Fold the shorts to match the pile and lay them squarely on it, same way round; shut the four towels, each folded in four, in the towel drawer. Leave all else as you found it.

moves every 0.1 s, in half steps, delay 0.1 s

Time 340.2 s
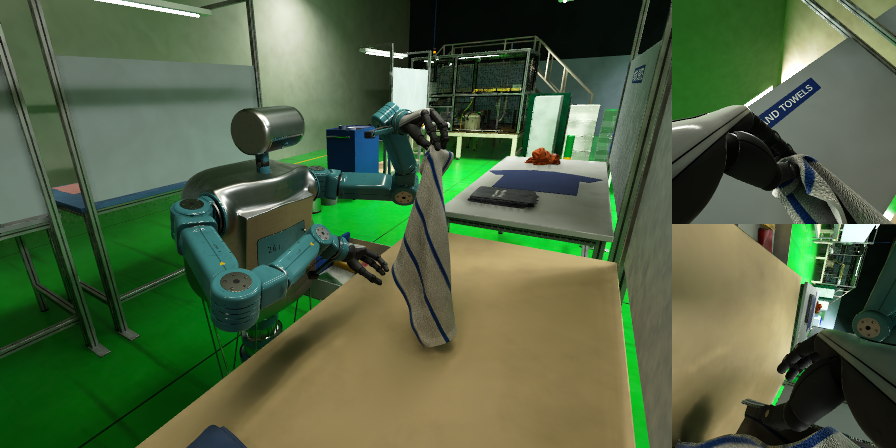C520 R526627475575561475531500595047t515516624i521578625m504578625e448598401 L556538463535567435468574559000t515461624i522447627m505446624e554583545

hold
hold
hold
hold
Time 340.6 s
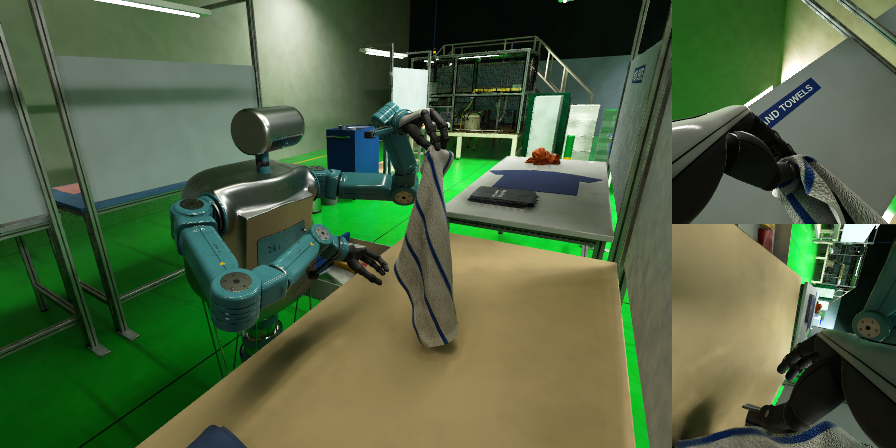C520 R526627475575561475531500595047t515516624i521578625m504578625e448598401 L556538463535567435468574559000t515461624i522447627m505446624e554583545

hold
hold
hold
hold
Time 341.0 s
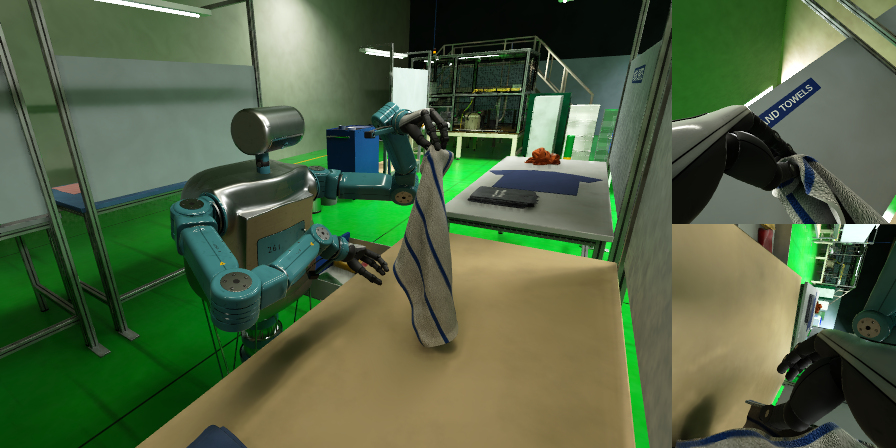C520 R526627475575561475531500595047t515516624i521578625m504578625e448598401 L556538463535567435468574559000t515461624i522447627m505446624e554583545

hold
hold
hold
hold
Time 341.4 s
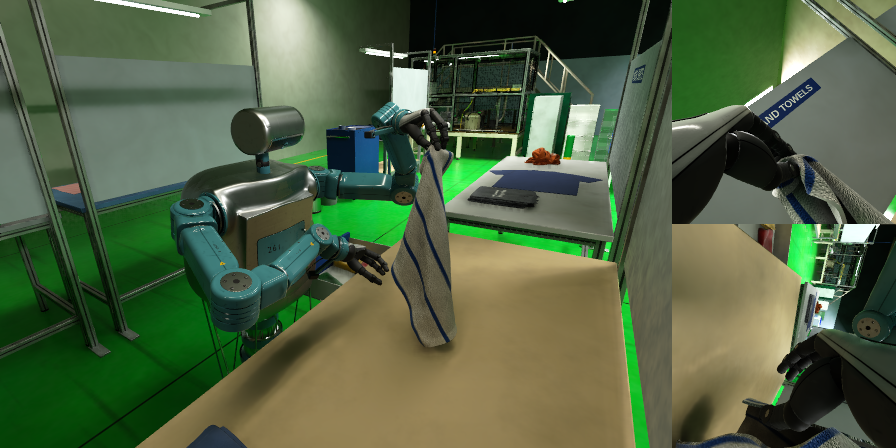C520 R526627475575561475531500595047t515516624i521578625m504578625e448598401 L556538463535567435468574559000t515461624i522447627m505446624e554583545

hold
hold
hold
hold
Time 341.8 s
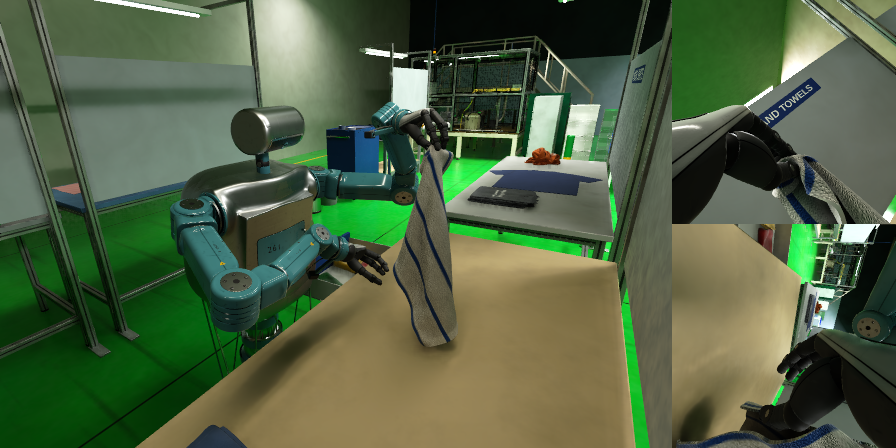C520 R526627475575561475531500595047t515516624i521578625m504578625e448598401 L556538463535567435468574559000t515461624i522447627m505446624e554583545

hold
hold
hold
hold
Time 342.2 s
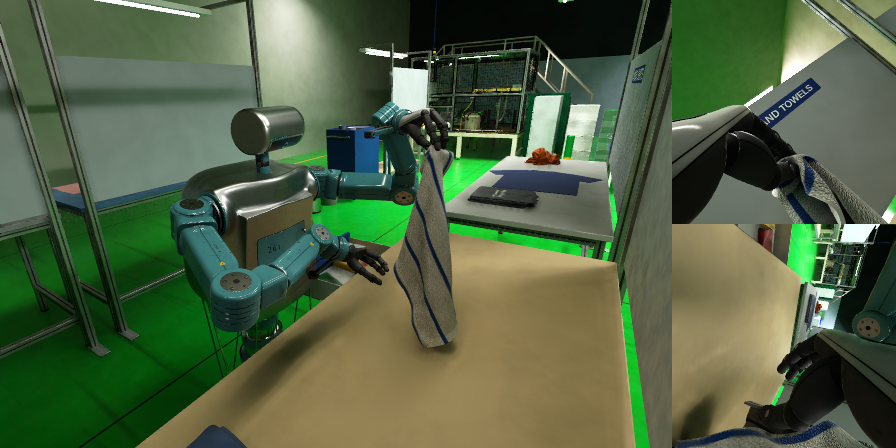C520 R526627475575561475531500595047t515516624i521578625m504578625e448598401 L556538463535567435468574559000t515461624i522447627m505446624e554583545

hold
hold
hold
hold
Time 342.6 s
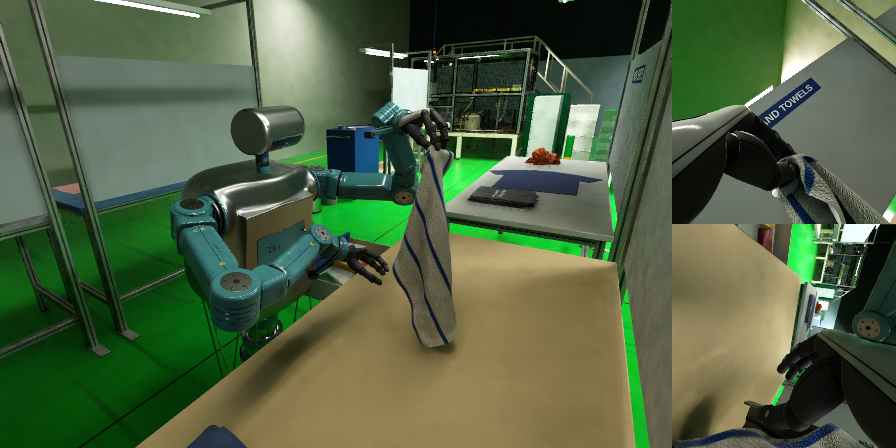C520 R526627475575561475531500595047t515516624i521578625m504578625e448598401 L556538463535567435468574559000t515461624i522447627m505446624e554583545

hold
hold
hold
hold
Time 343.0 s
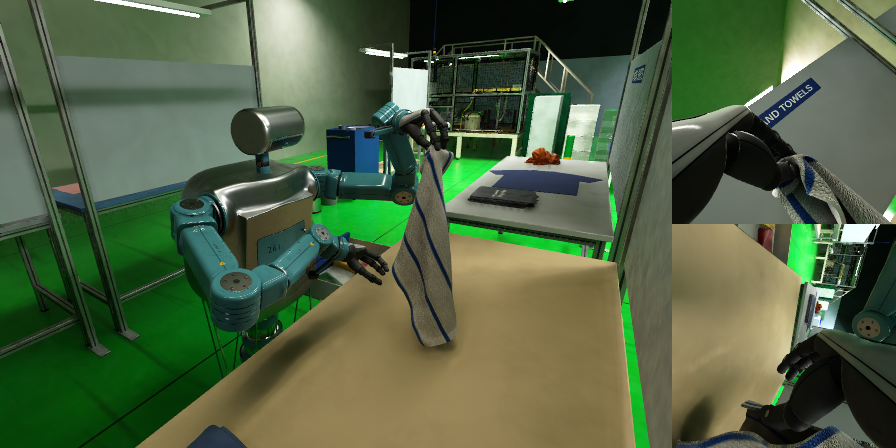C520 R526627475575561475531500595047t515516624i521578625m504578625e448598401 L556538463535567435468574559000t515461624i522447627m505446624e554583545

R500504500499498498500t500501500i500499500
R502508499498498496500t500509499i500494499m500497499
R503512497498498492500t500502500i500498500m500498500
R505512497498498490500t500507500i500495500m500497500
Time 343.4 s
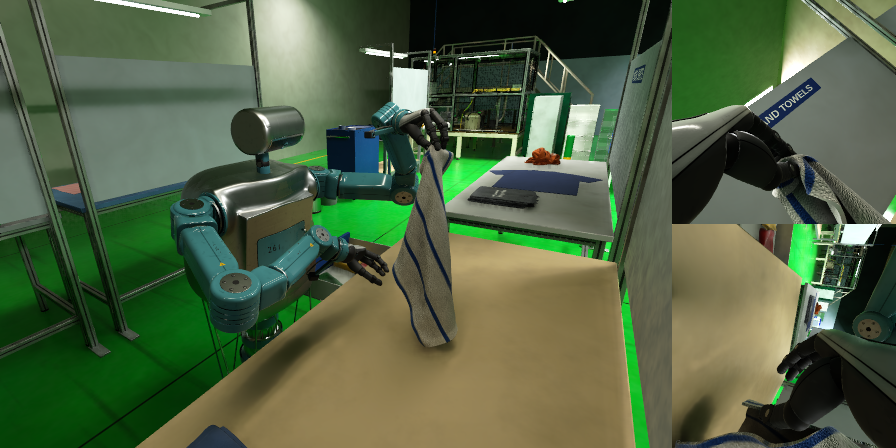C520 R526628475576560475531500595043t515518624i521576625m504577625e448598401 L556538463535567435468574559000t515461624i522447627m505446624e554583545

R509514496498496490500t500498501i500501501m500499501
R513516494497496488500i500501500
R515518493496496486500
R515520495496496486500
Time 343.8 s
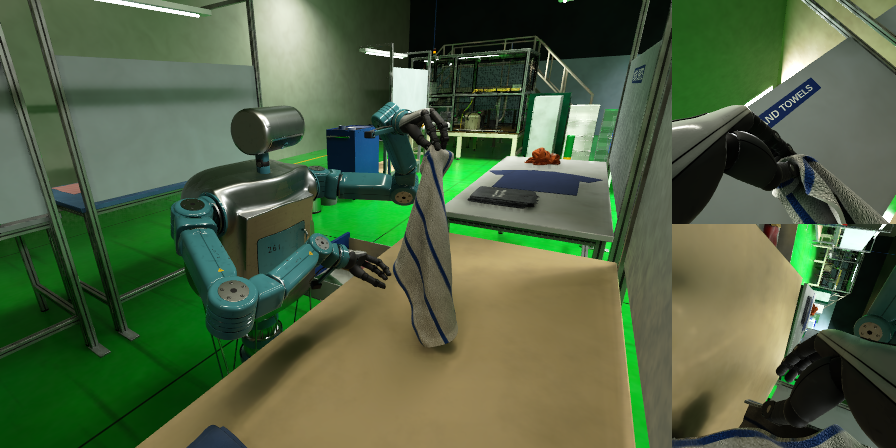C520 R528630474581554476528500596039t515520625i521574626m504575626e445603401 L556538463535567435468574559000t515461624i522447627m505446624e554583545

R520518495496496486500
R522518494496496486500
R522516496496496486500
R522516496496494486500
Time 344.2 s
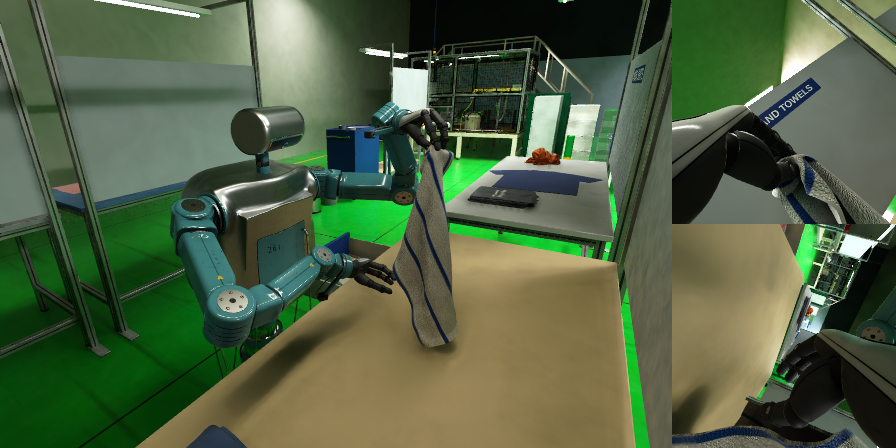C520 R532634473586545477526500597041t515519625i521575625m504575626e443608402 L556538463535567435468574559000t515461624i522447627m505446624e554583545

R528516494497494488500
R532518492497496488500
R534516493498498490500
R535514495498496492500
